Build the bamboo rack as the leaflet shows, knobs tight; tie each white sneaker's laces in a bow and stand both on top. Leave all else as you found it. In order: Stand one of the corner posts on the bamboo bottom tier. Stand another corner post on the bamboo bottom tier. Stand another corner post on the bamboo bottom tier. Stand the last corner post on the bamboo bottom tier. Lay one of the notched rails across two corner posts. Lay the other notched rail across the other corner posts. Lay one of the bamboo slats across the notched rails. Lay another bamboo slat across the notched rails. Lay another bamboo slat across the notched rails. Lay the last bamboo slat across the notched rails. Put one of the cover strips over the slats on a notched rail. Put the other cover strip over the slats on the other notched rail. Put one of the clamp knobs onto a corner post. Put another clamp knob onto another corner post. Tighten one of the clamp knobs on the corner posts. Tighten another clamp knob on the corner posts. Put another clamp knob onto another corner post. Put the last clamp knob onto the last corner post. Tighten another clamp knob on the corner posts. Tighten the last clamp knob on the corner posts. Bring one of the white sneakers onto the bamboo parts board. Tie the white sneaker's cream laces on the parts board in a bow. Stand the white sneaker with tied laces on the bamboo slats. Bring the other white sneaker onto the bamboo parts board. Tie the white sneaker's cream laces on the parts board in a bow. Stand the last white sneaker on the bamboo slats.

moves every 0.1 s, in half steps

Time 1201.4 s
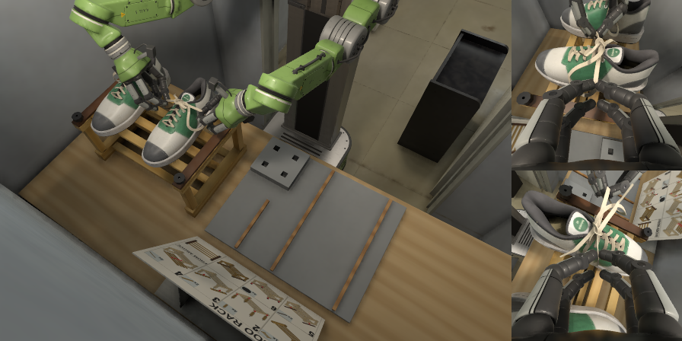C561 R427687409546582466476474406000t518495644i518510644m482511647r482489647e450653484 L459688396432567530540500591000t518503643i518492644m482492647r482508646e547665438

R502494517509524491500
R502496517507522492500
R501498511504514495500
hold
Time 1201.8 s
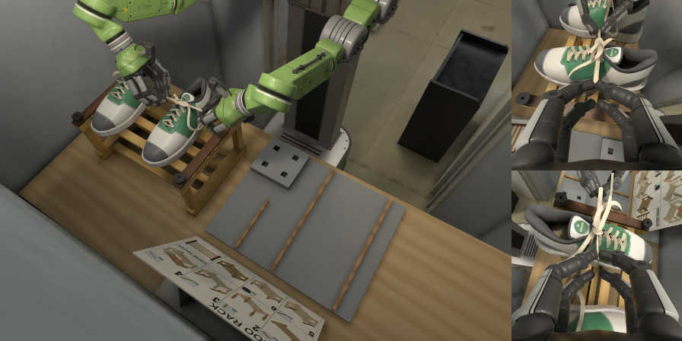C561 R427686411545582463463480409000t518495644i518510644m482511647r482489647e452653487 L459688396432567530540500592000t518503643i518492644m482492647r482508646e546665438

R501498502
hold
hold
hold
